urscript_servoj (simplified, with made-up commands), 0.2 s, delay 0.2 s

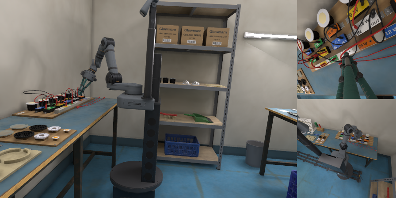R joints -4 48 14 127 30 53 -101, 529 -89 863, 37 32 -87, 23 -94 -25, 10. Torso joints 630. Base. Camera -146 1584 1124, 5 -99 -16, -100 -6 6
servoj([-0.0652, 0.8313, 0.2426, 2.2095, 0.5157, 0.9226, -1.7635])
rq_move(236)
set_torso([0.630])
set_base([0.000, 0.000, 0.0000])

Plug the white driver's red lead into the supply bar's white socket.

servoj([-0.0763, 0.8478, 0.2954, 2.2343, 0.6092, 0.8735, -1.8436])
rq_move(254)
set_base([0.000, 0.000, -0.0001])
